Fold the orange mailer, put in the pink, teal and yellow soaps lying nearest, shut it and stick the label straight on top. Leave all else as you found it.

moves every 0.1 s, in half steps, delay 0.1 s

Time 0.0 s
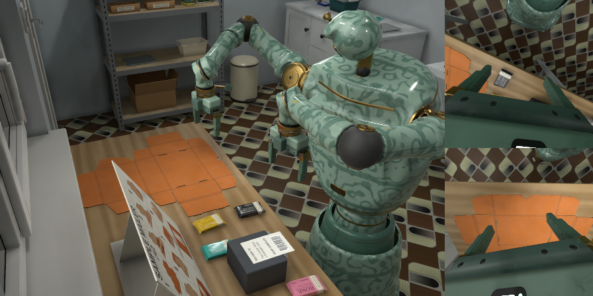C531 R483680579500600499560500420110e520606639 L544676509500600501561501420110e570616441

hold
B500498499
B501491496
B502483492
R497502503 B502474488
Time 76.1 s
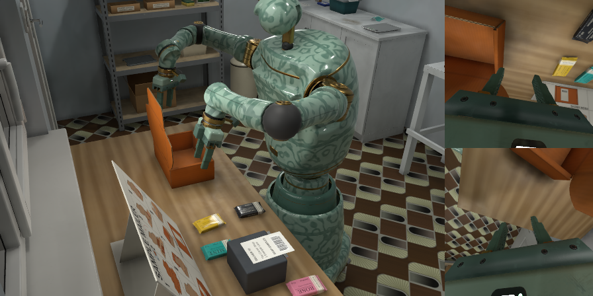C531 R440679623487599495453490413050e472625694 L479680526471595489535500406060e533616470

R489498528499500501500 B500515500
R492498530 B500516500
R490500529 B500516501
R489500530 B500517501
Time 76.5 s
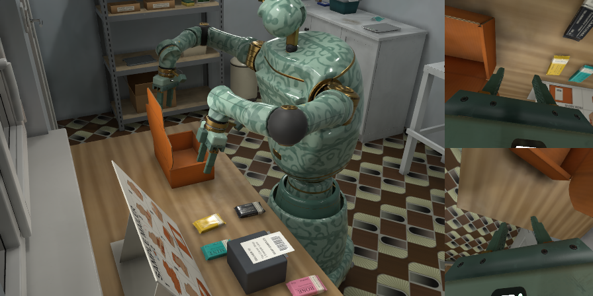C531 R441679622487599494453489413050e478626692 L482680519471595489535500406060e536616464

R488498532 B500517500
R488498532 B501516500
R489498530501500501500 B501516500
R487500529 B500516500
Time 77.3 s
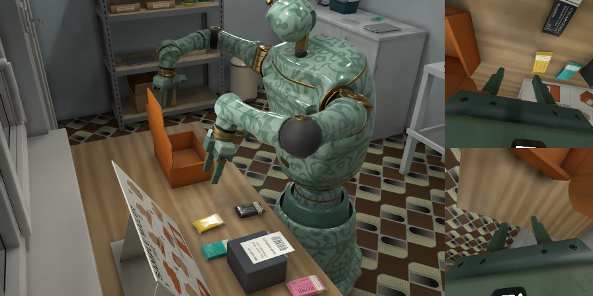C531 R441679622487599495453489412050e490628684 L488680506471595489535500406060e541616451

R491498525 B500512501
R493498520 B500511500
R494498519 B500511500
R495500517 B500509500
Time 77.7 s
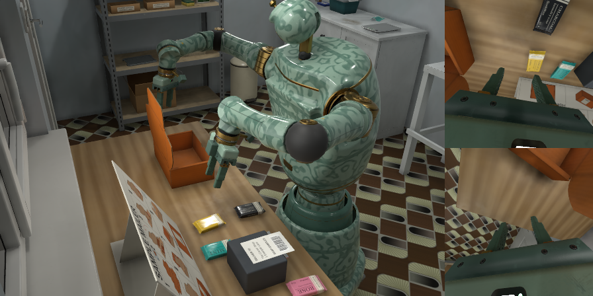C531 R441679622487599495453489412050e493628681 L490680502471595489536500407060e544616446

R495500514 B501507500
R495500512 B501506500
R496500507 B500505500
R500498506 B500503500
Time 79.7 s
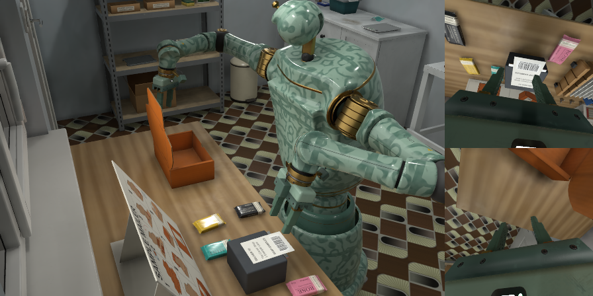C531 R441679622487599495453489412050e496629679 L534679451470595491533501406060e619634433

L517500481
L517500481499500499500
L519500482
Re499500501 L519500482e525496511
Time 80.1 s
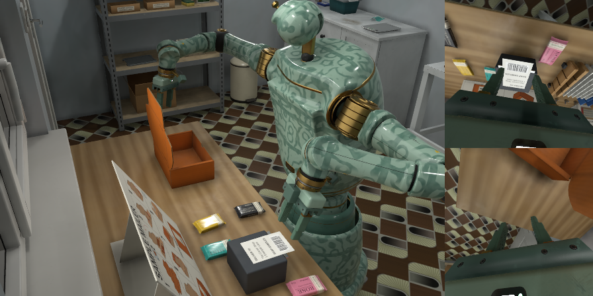C531 R441679622487599495453489412050e496629679 L538680447470595490533500406060e625636435

Re499500501 L517498481e526474513
L519500479e528456517
L523504478499502499500e529444518
L524508476e525440520
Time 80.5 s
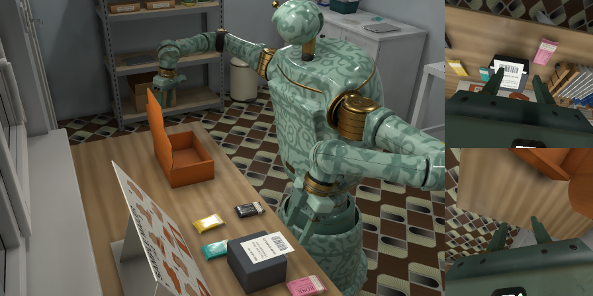C531 R441679622487599495453489412050e495629679 L541680443470595490533501406060e629631438

L524508476e521436522
L526508475e518428525
L531534469500502500500e508430524
L539574460500506500500e499444516
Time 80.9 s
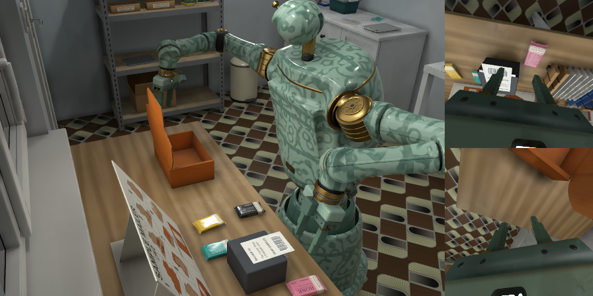C531 R441679622487599495453489412050e495629679 L547684437471595490532500405060e634614443

L536572465e496468507
L520534483e497488503
L507508498
hold
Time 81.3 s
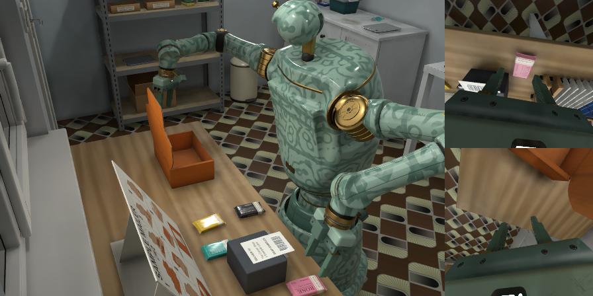C531 R441679622487599495453489412050e495629679 L552694432470595491530500405060e633609444

hold
L492522490
L479556476500498500500
L477568474
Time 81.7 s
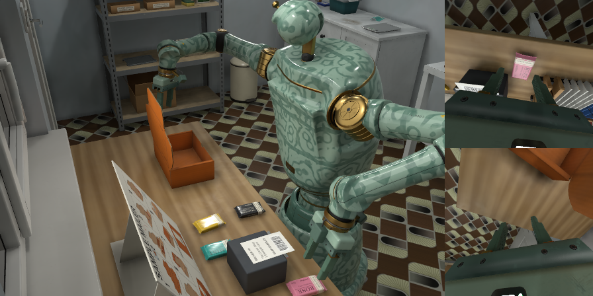C531 R441679622487599495453489412050e496629679 L550700430471595491530500405060e630613441

L485556487
L496530496
L500510500
hold
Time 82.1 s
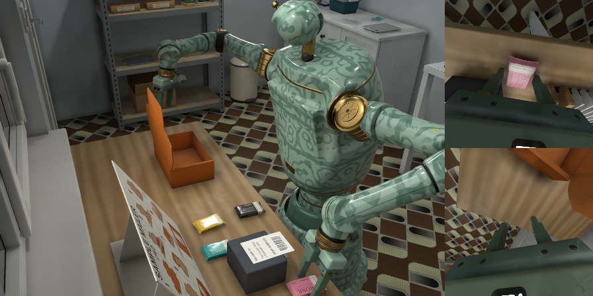C531 R441679622487599495453489412050e495629679 L548708428471595491531500405060e627618438

L500500500500500500482
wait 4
L501500501500500500490
hold
hold
L503490500
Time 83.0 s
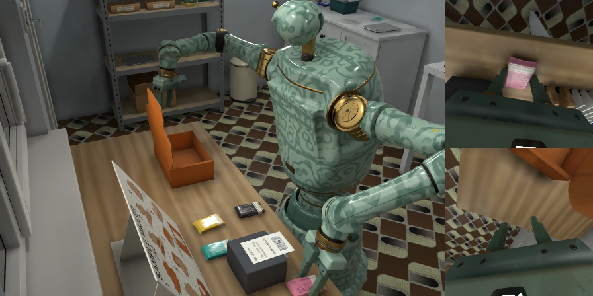C531 R441679622487599495453489412050e495629679 L548708428470595491531500405049e626618438

L506448503
L508400510
L489378528500498500500e518446527
L464386546
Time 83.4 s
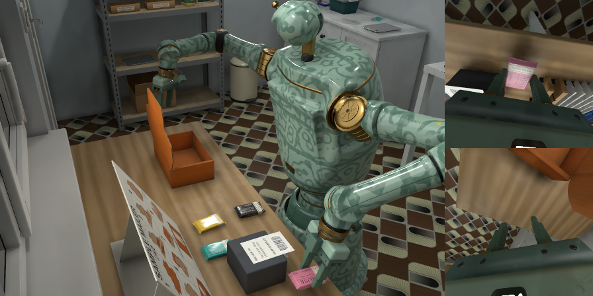C531 R441679622487599495453489412050e495629679 L548693429470595490531500405049e631609443

L452426559500498500500
L447464565
L443488572
L440498578500500500500
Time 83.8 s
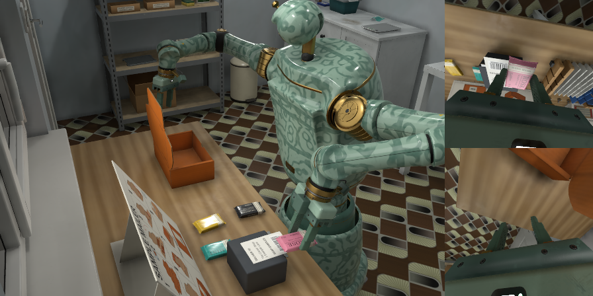C531 R441679622487599495453489412050e495629679 L538680442471595489533500406049e623616436

L440502578e404668448
L440504578501498501500e377670470
L434502591e352618485
L429500600e340554496
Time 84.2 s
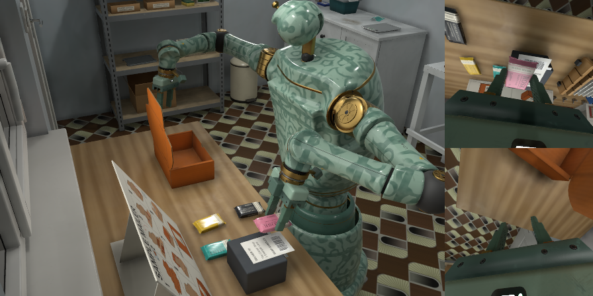C531 R441679621487599495453489412050e495629679 L525680460471595490534501406049e598647429

L426500606499500501500e338510507
L425502607e342486520
L424502609e347470535
L422502610e357458549
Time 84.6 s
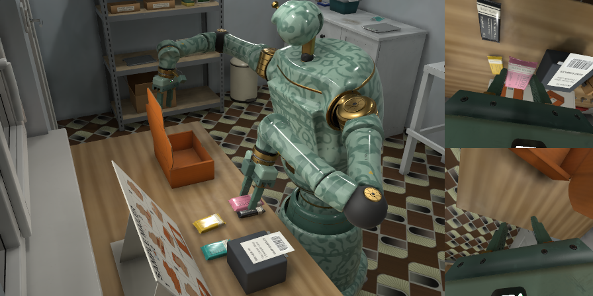C531 R441679622487599495453489412050e495629679 L509681483471595489534499406049e562645433

L421502612503500500500e366452562
L422502613e378448576
L424502612e393456584
L425500610503500503500e405470597
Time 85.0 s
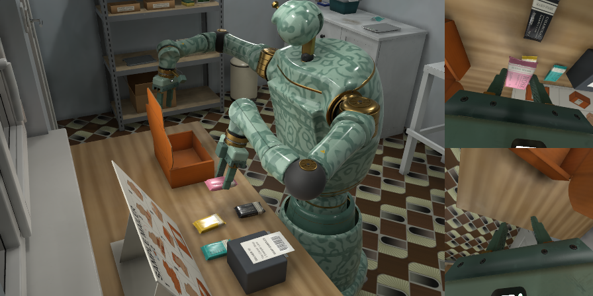C531 R440679622487599495453489412050e495629679 L492681507472595488534498406049e535634450

L424500609e418476601
L425500607504498501500e430486604
L428498607503498500500e441498608
L429496606501496501500
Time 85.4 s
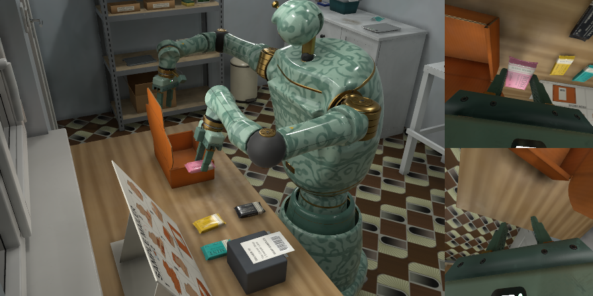C531 R441679622487599495453489412050e495629679 L476682531472595488536498407049e518630473

L443508597e464496600
L462524581504500501500e477504579
L480522549
L494510519
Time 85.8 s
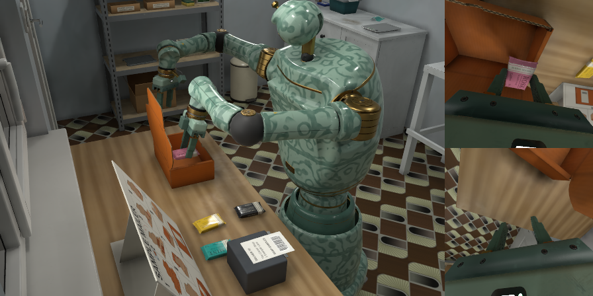C531 R440679622487599495453489412050e495629679 L465685550472595487537498407049e513630492

L500502503
hold
L501502501
L501536501
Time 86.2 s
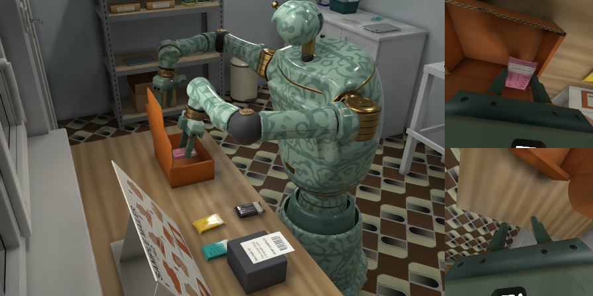C531 R441679622487599495453489412050e495629679 L465685551471595488537500407049e513631492

L500580500
L500588500501500501500e501544501
L501572499e501534501
L503550500
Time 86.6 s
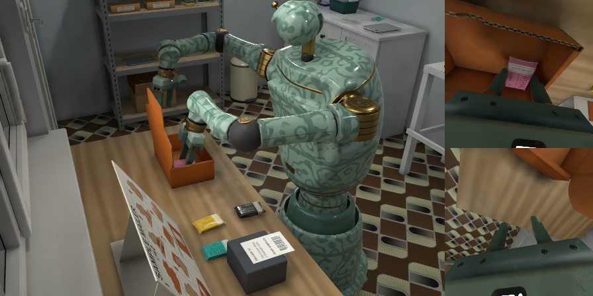C531 R440679622487599495453489412050e495629679 L464699551471595488537500407049e513638492

L501536501
L501520501
hold
hold
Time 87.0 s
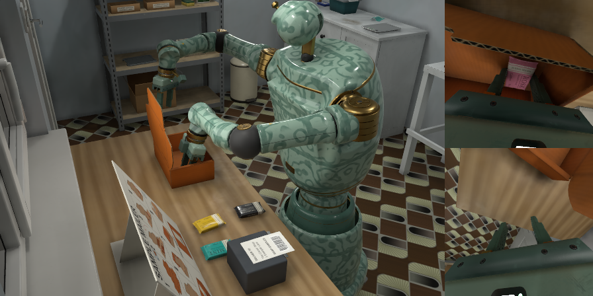C531 R441679622487599495453489412050e495629679 L465707551471595489537500407049e513642493

L500498500
hold
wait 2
L501500501500500500510
L500500500500500500506
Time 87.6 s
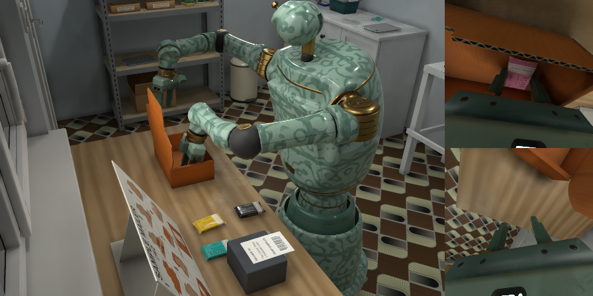C531 R441679622487599495453489412050e495629679 L464707551471595489537500407049e513642493

hold
L501498499
L503486500
L503442500
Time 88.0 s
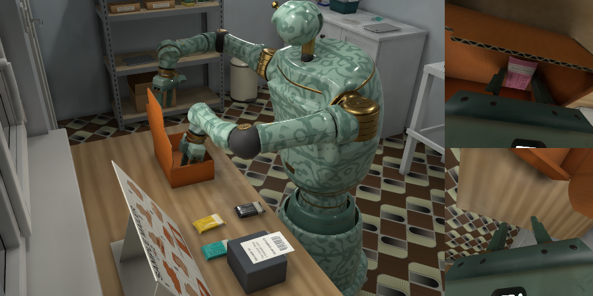C531 R441679622487599495453489412050e495629679 L464707551471595489537500407055e513642493

L504402496500500500503
L507400490
L509424481501500496500
L517454467502500491500e509478463
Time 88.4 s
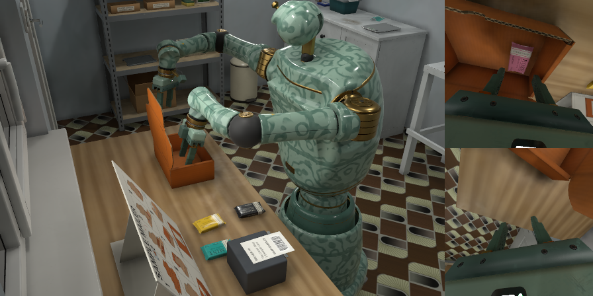C531 R441679622487599495453489412050e495629679 L465689549471595489537501407058e513629489

L528476448506500487500
L539488427507498480500
L545490411510498474500
L551494398511500472500
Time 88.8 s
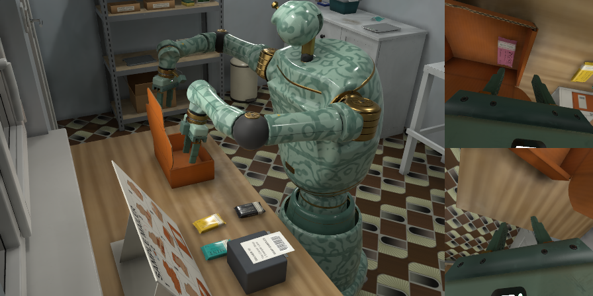C531 R441679622487599495453489412050e495629679 L470684539480598493537501407058e516628479

L555496388511500472500e554506404
L555496385509500475500e559506410
L549498386507498480503e562502419
L541502392504498487500e564498429
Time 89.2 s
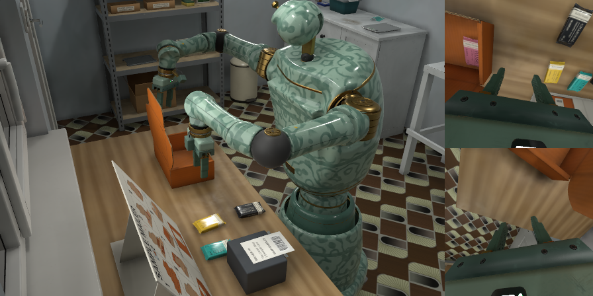C531 R441679622487599495453489412050e496629679 L481682516498600501537501407058e527628458

L534504393501500493500e565498437
L528512394
L521522393500498497500
L515530390
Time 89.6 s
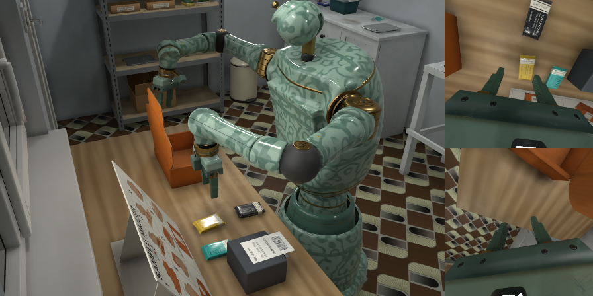C531 R441679622487599495453489412050e495629679 L488684492504600503538501407061e542629444

L512536387
L509542385
L506540395497498500500
L502524438
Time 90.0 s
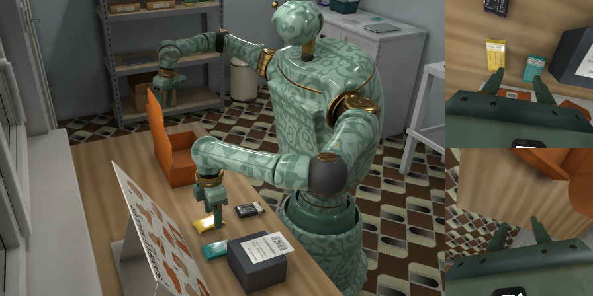C531 R441679622487599495453489412050e496629679 L491693465505600503539501408061e556632435

L502506480
hold
hold
L500500500
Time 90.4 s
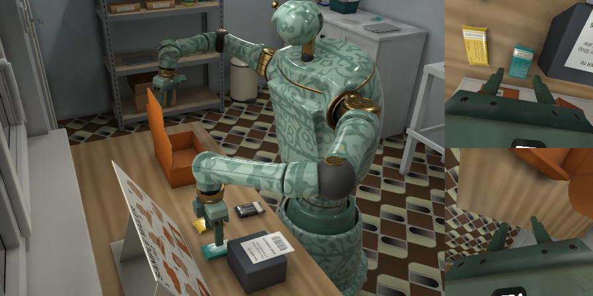C531 R441679622487599495453489412050e495629679 L491695460505600503539500408061e557632434

hold
L499522499500502500500
L497558497500506500500
L498568496
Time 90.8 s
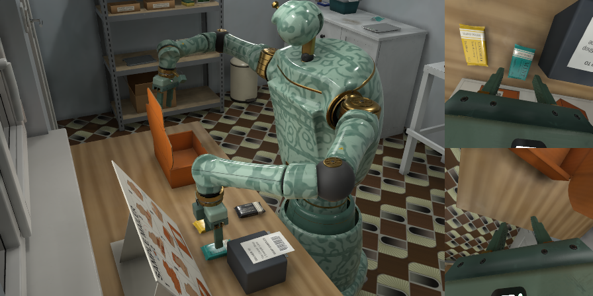C531 R441679622487599495453489412050e495629679 L490701459505600502537500407061e556635435

L501550499
L503524500
L501508501
hold
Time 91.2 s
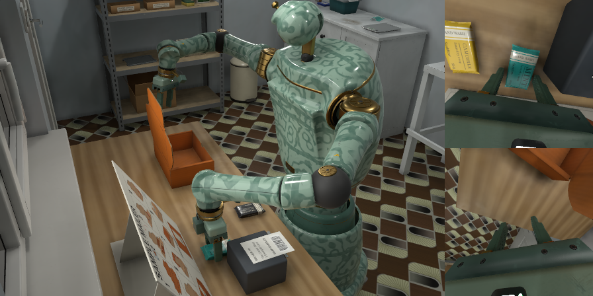C531 R441679622487599495453489412050e495629679 L490708459505600502537500407061e555638435

L500500500500500500481
hold
hold
hold
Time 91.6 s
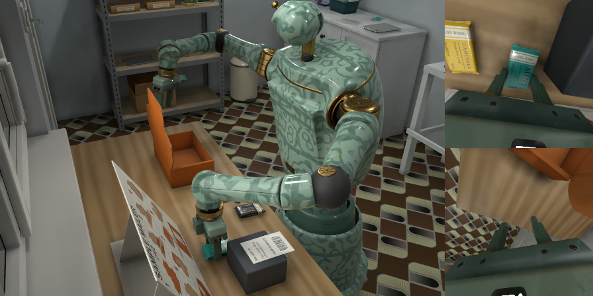C531 R441679622487599495453489412050e495629679 L490708459505600502537500407049e555638435

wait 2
L500454500499502501490
L500414500
L499414507500500500500
L498438520
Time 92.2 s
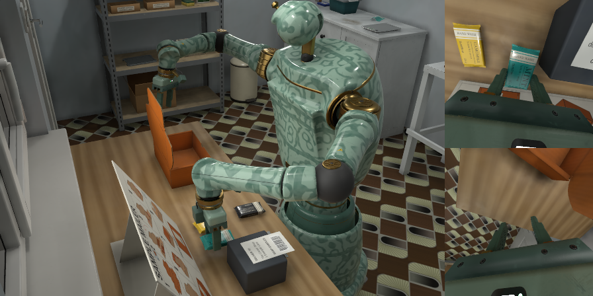C531 R441679622487599495453489412050e495629679 L490695460504600502536500407049e556632435

L498450536
L497454548
L496460564
L496466580
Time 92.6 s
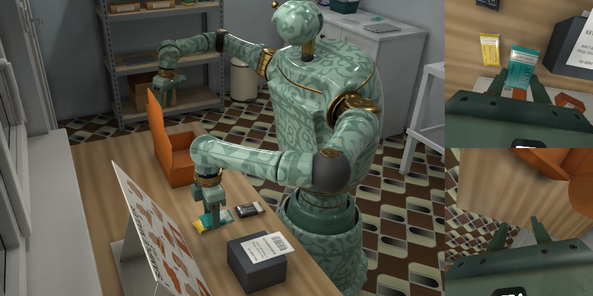C531 R441679622487599495453489412050e495629679 L489686468505600502536500407049e554628436

L495470592500498500500e459496525
L494476605
L495484619
L494490621501498501500
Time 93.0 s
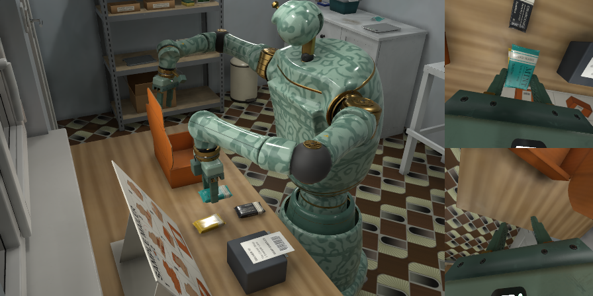C531 R441679622487599495453489412050e495629679 L488680489505600501537499407049e545626442

L497496578
L500498527
hold
hold
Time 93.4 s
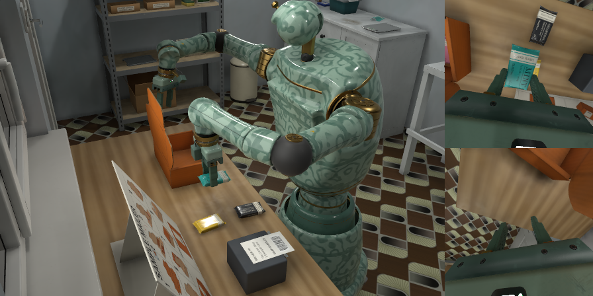C531 R441679622487599495453489412050e495629679 L488680503504600502538500407049e536626449

hold
R501500499 B500499500
R504498496 B500498500
R504498493 B500496500
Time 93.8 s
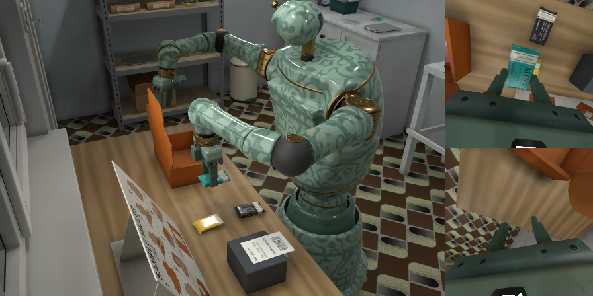C531 R441679622487599495453489412050e495629680 L488680503504600502538500407049e536626449

R504498490 B500495500
R506500487 B500493500
R509500484 B500492500
R509500481 L501498501 B499490500
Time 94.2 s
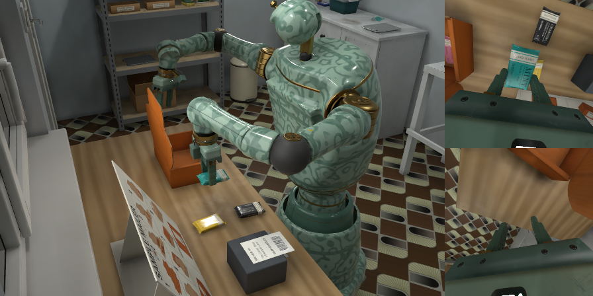C531 R441679621487599495453489412050e493629681 L486680505504600502538500407049e535626452

R509498478 B499489500
R510498480 B500488500
R511498475 B500487500
R511500472 B500486500
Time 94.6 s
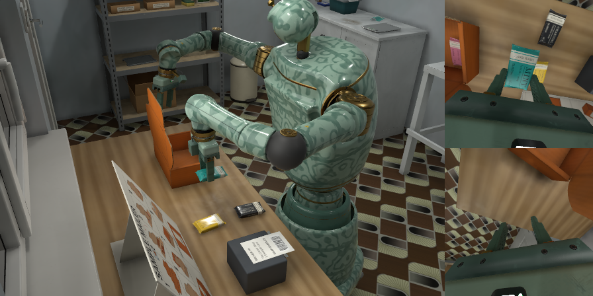C531 R441679621487599495453489412050e490628684 L485680509504600502538500407049e534626455

R513500471 B499485500
R513498471 B499484500
R514498470 B500484500
R514500470 B500484500
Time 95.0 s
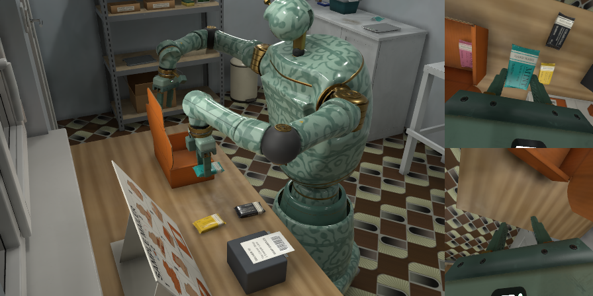C531 R441679621487599495453489412050e485628687 L483680516504600502538500407049e531626461

R514500467 B499484500
R514498470499500499500 B499483500
R514498470 B500483500
R511500470 B500484500
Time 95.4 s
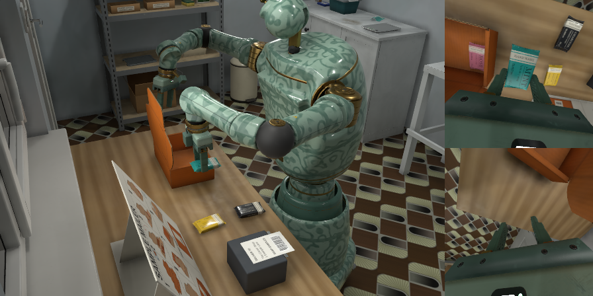C531 R441679621487599495453489413050e478627690 L480680522504600502538500407049e529626468

R512498468 B499484500
R515498471 B499485500
R514498475 B500486499
R510500474 B500486499
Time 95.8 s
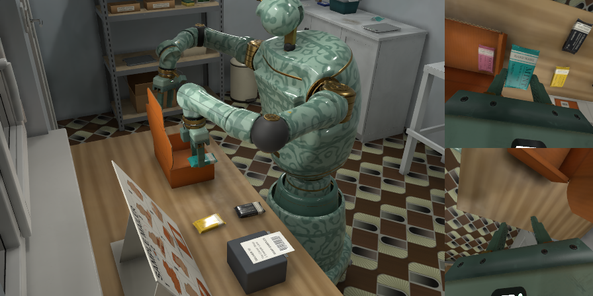C531 R441679621487599495453489413050e472627693 L478680529504600502538500407049e526626474

R510500474 B499487500
R512498478 B499488500
R512496481 B500490500
R508500483 B500491500
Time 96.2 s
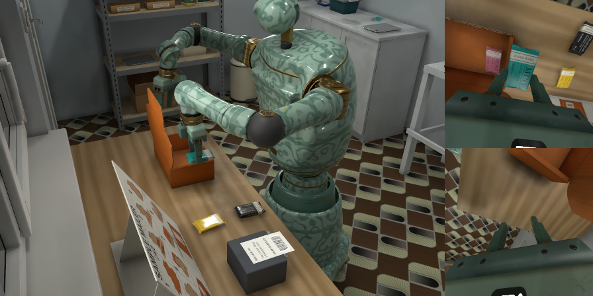C531 R441679621487599495453489413050e468626694 L476680534504600502538500407049e524626480

R505500486 B500492500
R507498490 B500494500
R505498491 B500496500
B500497500
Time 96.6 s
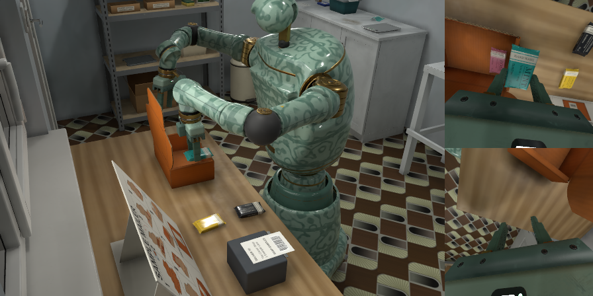C531 R441679621487599495453489413050e464626695 L474680537504600502538500407049e522626483

R503498497
hold
hold
hold
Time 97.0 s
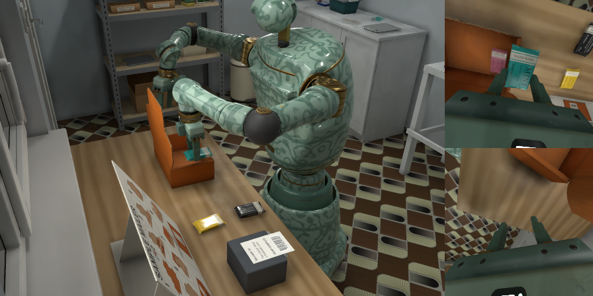C531 R441679621487599495453489413050e464626695 L474680537504600502538500407049e522626484

hold
R485490489485512484496 L489500530
R470480476470524468492 L478500561
R460478472463530461500 L473502572
